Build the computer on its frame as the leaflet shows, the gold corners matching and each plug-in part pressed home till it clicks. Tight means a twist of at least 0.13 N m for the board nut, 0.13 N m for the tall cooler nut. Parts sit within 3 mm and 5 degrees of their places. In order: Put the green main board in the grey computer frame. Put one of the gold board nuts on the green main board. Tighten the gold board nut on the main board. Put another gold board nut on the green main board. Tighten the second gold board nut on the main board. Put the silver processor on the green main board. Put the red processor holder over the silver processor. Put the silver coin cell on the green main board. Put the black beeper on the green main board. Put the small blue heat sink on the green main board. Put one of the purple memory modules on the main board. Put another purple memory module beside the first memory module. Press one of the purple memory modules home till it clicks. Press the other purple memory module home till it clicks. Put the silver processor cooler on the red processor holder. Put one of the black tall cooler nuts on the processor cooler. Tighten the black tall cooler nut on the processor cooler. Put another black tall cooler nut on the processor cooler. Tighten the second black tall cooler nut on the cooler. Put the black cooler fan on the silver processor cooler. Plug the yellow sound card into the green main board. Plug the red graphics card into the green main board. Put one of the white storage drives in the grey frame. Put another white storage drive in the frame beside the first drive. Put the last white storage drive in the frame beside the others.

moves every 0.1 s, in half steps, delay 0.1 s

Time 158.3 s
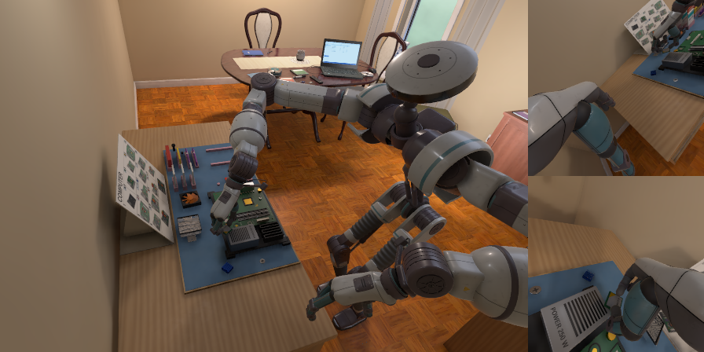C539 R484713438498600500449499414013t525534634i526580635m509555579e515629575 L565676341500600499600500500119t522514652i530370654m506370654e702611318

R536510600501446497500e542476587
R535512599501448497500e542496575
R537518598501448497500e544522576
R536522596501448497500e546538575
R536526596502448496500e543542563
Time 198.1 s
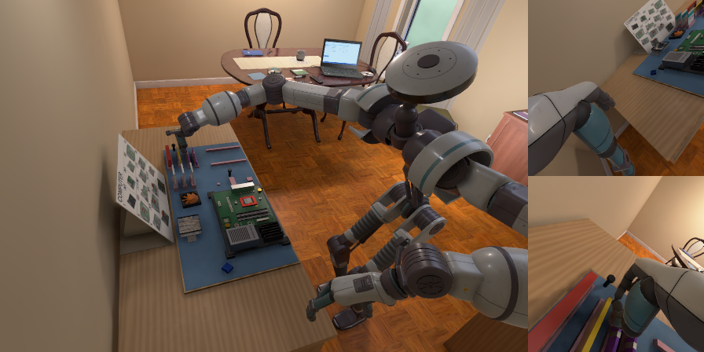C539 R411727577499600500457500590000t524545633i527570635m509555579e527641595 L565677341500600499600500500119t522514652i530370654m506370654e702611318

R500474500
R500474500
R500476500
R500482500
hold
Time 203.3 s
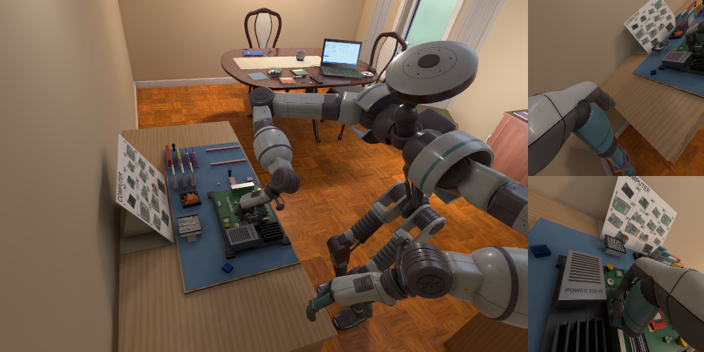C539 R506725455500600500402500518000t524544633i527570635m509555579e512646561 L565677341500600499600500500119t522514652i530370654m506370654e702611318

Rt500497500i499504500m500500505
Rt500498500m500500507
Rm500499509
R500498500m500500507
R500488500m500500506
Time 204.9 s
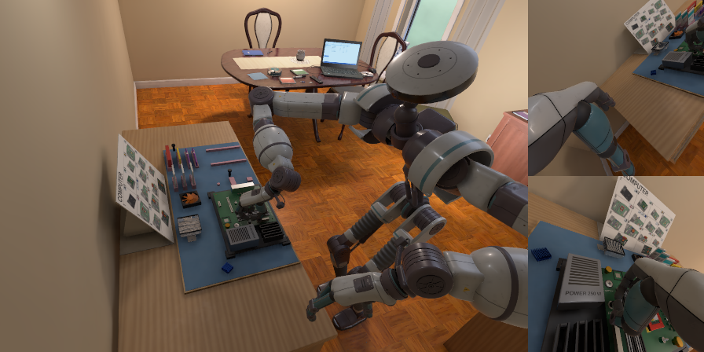C539 R506722454500600500402500518000t524547633i527568635m509554592e512645561 L565677341500600499600500500119t522514652i530370654m506370654e702611318

R500508500t500504500i500497500
R500508500t501501499i501498499
R500510500t501502499i501497499m500500497
R501514502m500500496
R501516502
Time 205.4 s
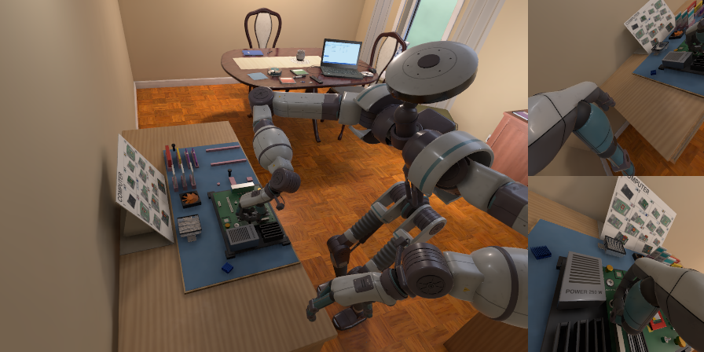C539 R506724454500600500402500518000t524549633i528565635m509554591e512646560 L565677341500600499600500500119t522514652i530370654m506370654e702611318

R502520503499500498500t500503499i500497499m500500497
R502524503t500505498i500495498m500500496
R503528505t501505498m500500496
R503534505m500500496
R505538504m500500496
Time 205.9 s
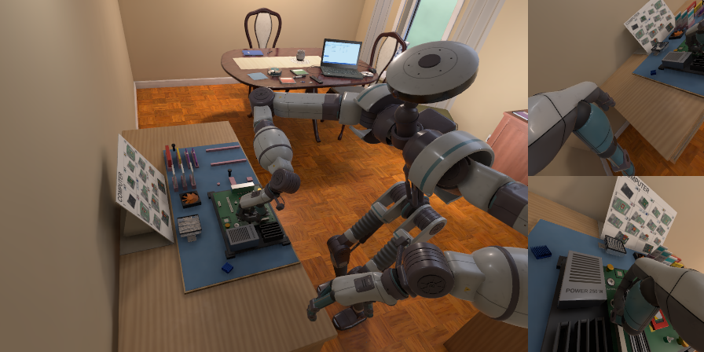C539 R506725454499600498402500518000t524550631i528565633m509554585e512647561 L565676341500600499600500500119t522514652i530370654m506370654e702611318

R506542506m500500496
R506546506e501516494
R506548506m500501498e500514493
hold
hold
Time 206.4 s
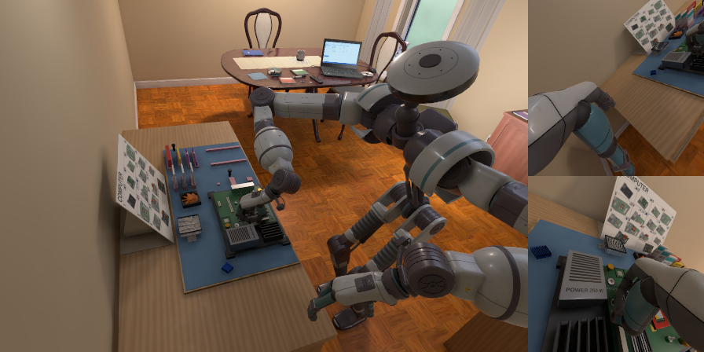C539 R506726454499600498402499518000t524550630i528565631m509555580e512647561 L565676341500600499600500500119t522514652i530370654m506370654e702611318

hold
R503532505m500501499
R502520503t501502502i500499503m500500502
R501510502t501496502i499505503m500499508
R500500500t500492502i498510503m500500510
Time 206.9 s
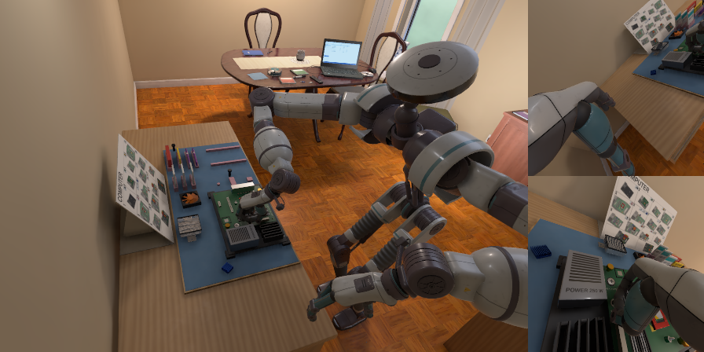C539 R506725454500600499402500518000t524549631i528565632m509555582e512647561 L565677341500600499600500500119t522514652i530370654m506370654e702611318

R500498500t500492502i498511503m500500508
Rt500493502i498510503m500500503
Rt500497501i499504501m499499504
Ri500501500
Ri500499500
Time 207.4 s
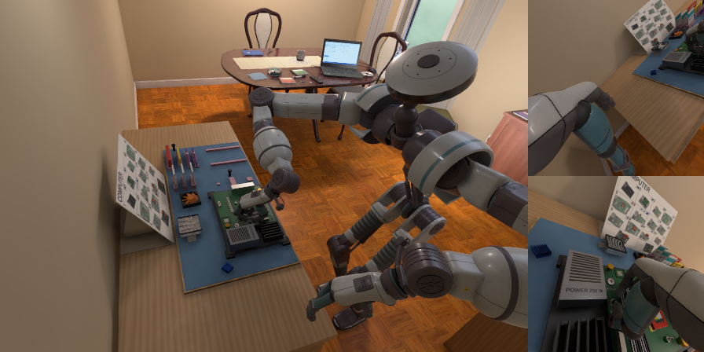C539 R506725454500600499402500518004t524541633i526577636m508554592e512646561 L565676341500600499600500500119t522514652i530370654m506370654e702611318

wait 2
Ri500499500
R500500500
R499498498
hold
R497502499
R498506501
R500506500
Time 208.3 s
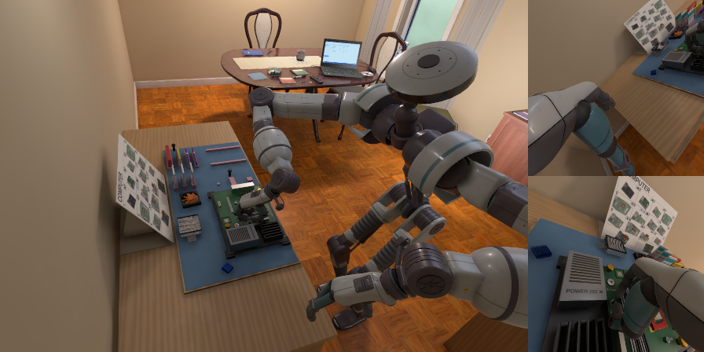C539 R505725454500600499402500518004t524541633i526576636m508554592e512646561 L565676341500600499600500500119t522514652i530370654m506370654e702611318

hold
hold
hold
Rt500503500i500496500
Rt500505500i501495500
Ri501494500
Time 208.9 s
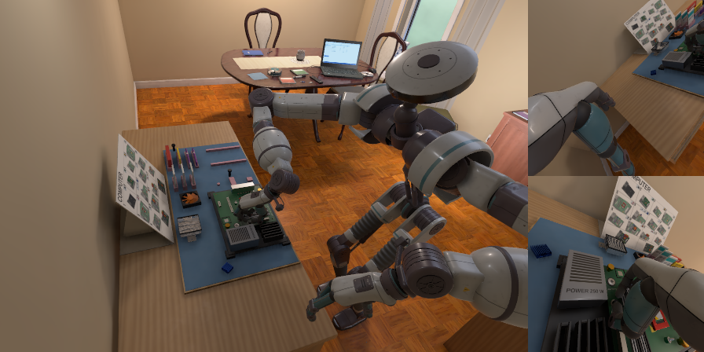C539 R505725454500600499402500518000t524543633i527573636m508554592e512647561 L565676341500600499600500500119t522514652i530370654m506370654e702611318

Rt500504500i501494500
Rt500498500i500494500
Rt500501498i500497498
Rt501503498i501497497m500500498
Rt501506498i501496497m501500497
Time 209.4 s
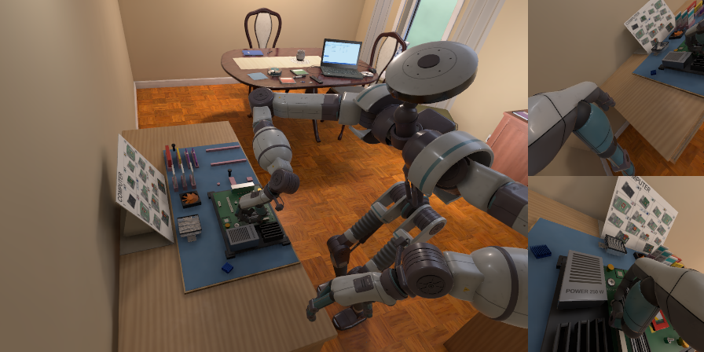C539 R505725454500600499402501518000t524543633i527569636m508554592e512647561 L565677341500600499600500500119t522514652i530370654m506370654e702611318

Rm501500497
Rt501506498i501495498m500500497
R500500500t501507497i501494497m500500497
R500496500i501493497m500500497
R500494500
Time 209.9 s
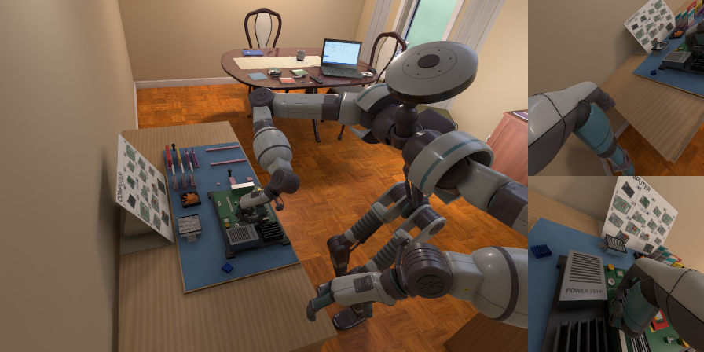C539 R506725454500600499402501518000t524544634i527569636m509554587e512647561 L565677341500600499600500500119t522514652i530370654m506370654e702611318

Rt501508497i501492496m500500498
Rt501509496
Rt501510495i502491495m500501498
hold
Rt501511494i502489494m500500498
hold
Rt501512494m500500498
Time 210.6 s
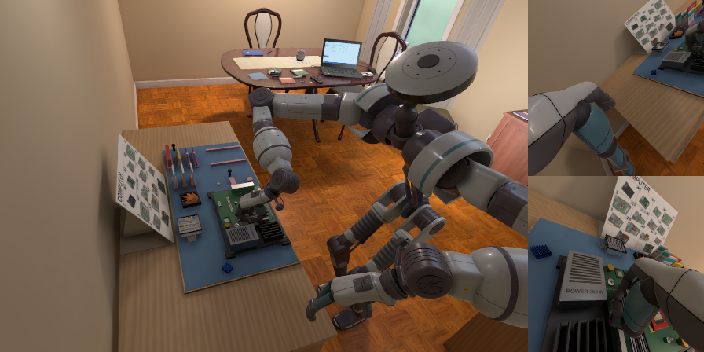C539 R505725454500600499402500518000t524544634i527569637m509555583e512647561 L565677341500600499600500500119t522514652i530370654m506370654e702611318

Rt502513494i503488493
Rt501507497i501494497
Rt500499500i499500500m500500501
Ri499501500
Ri500501500
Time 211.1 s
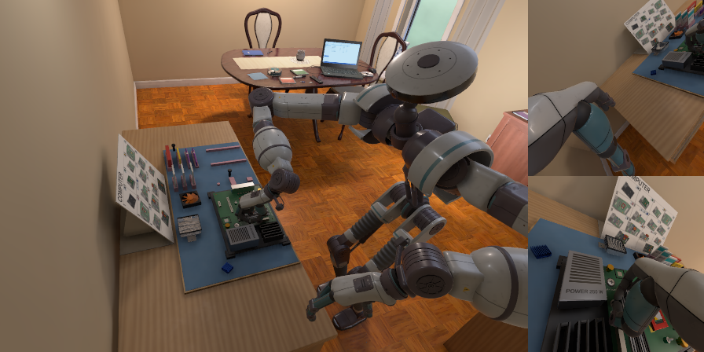C539 R505725454500600499402500518000t524544634i527569637m509555583e512646561 L565677341500600499600500500119t522514652i530370654m506370654e702611318

R500500500t500498500i500502500m500500501
Rt500496499i499506499m500499505
Rm500500507
Rt500499499m500500507
Rm500500505
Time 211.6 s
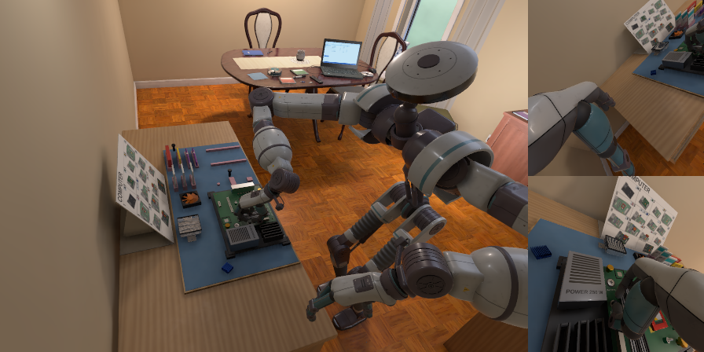C539 R505725454500600499402500518004t524540633i526575636m509554590e512646561 L565677341500600499600500500119t522514652i530370654m506370654e702611318

hold
R500494500e498488497
R500482500i500500499
R500480500
R501490502
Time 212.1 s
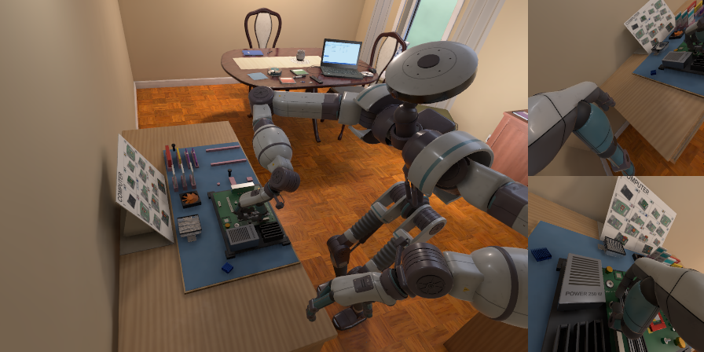C539 R505722454500600499402500518004t524541633i527575635m509554592e511644561 L565677341500600499600500500119t522514652i530370654m506370654e702611318

hold
hold
hold
R500488500t500497500i499504500
R500476496t500493500i499507500
R494468483500504500500t501490501i499509500
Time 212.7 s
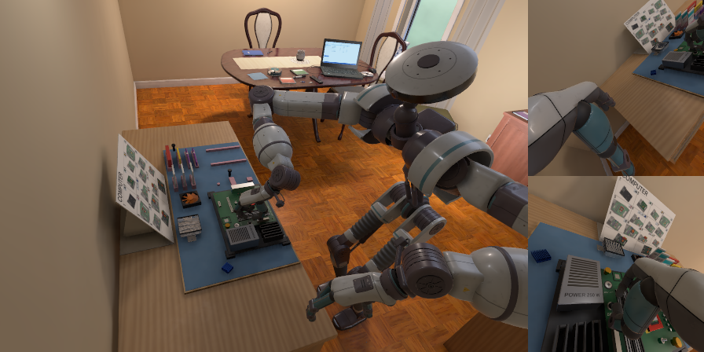C539 R505719454500600499402500518008t524538633i526579635m509554592e511643561 L565677341500600499600500500119t522514652i530370654m506370654e702611318

R489470464500508500500
R475474433500516500500t500496500e481492422
R466482403500522500500e478496388
R462490389502526499500
R462498386501526502500e489494364
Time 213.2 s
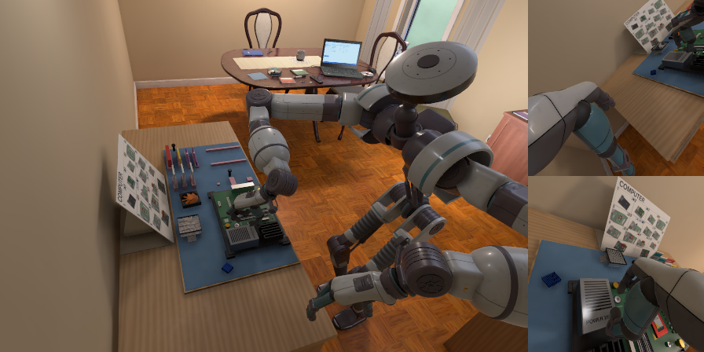C539 R499713436501600499406501533018t524531633i525585635m509554592e507642540 L565677341500600499600500500119t522514652i530370654m506370654e702611318

R462508389501526502500e496482365
R462516394501524502500e504492369
R466524403498522501500e511512384
R471534414498520501500
R477536439499514503500
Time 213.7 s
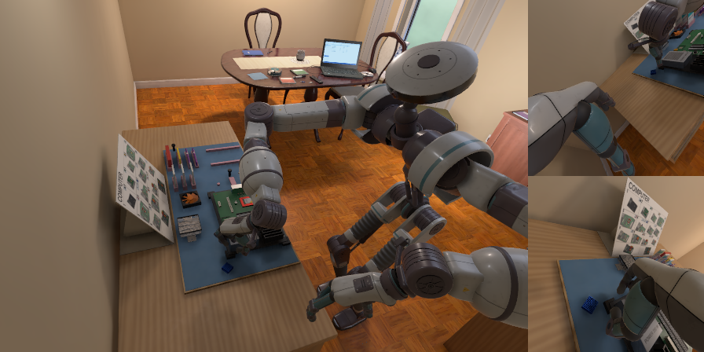C539 R490718409501600500415501552018t524531633i525585635m509554592e509643508 L565677341500600499600500500119t522514652i530370654m506370654e702611318

R486540464499508503500
R493538485
R498530497498502501500
R499518503
hold
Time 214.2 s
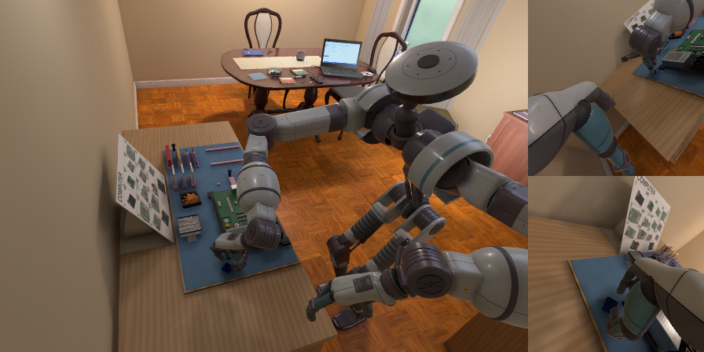C539 R489726404501600500417501556018t524531633i525585635m509554592e511649501 L565676341500600499600500500119t522514652i530370654m506370654e702611318

hold
R500500500
R500502500
R500512500
R500522500e502504499
R498522501
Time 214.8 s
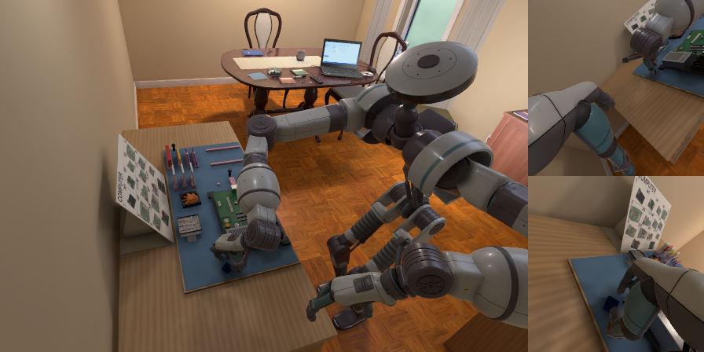C539 R488729404500600500417501556018t524531633i525585635m509554592e511650501 L565677341500600499600500500119t522514652i530370654m506370654e702611318

R498514501
R500510500
R500506500
R500504500
hold
